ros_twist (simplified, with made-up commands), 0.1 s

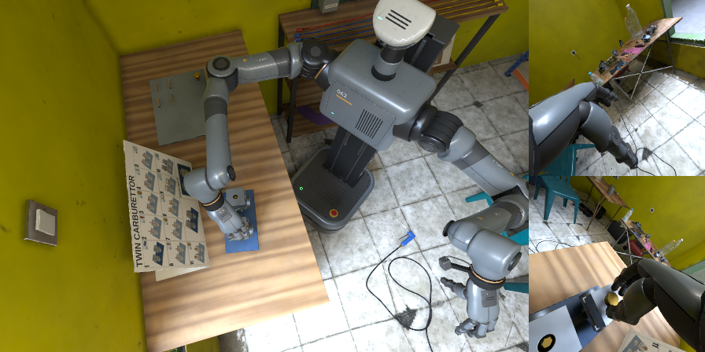R 628 -82 148, 1 1 -100, 20 98 1, 28, tips 16 24 124, 26 69 125, 6 69 125, -13 40 67. L 423 508 239, 1 0 -100, -64 -77 0, 96, tips 17 13 122, 29 -106 123, 6 -107 125, -18 -107 121. Base. Camera 710 148 1064, -27 -28 -92, -65 76 -3

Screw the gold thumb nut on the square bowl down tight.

right_twist: {linear: {x: -0.003, y: 0.005, z: -0.013}, angular: {x: -0.04, y: 0.01, z: 2.08}}
right_gripper: {position: 0.028}
right_thumb: {thumb_x: 0.000, thumb_y: 0.000, thumb_z: 0.000}
right_index: {index_x: 0.000, index_y: 0.000, index_z: 0.000}
right_middle: {middle_x: 0.000, middle_y: 0.000, middle_z: 0.000}
right_ring: {ring_x: 0.000, ring_y: 0.000, ring_z: 0.000}
left_twist: {linear: {x: 0.000, y: 0.000, z: 0.000}, angular: {x: 0.00, y: 0.00, z: 0.00}}
left_gripper: {position: 0.096}
left_thumb: {thumb_x: 0.000, thumb_y: 0.000, thumb_z: 0.000}
left_index: {index_x: 0.000, index_y: 0.000, index_z: 0.000}
left_middle: {middle_x: 0.000, middle_y: 0.000, middle_z: 0.000}
left_ring: {ring_x: 0.000, ring_y: 0.000, ring_z: 0.000}
cmd_vel: {linear: {x: 0.000, y: 0.000}, angular: {z: 0.00}}
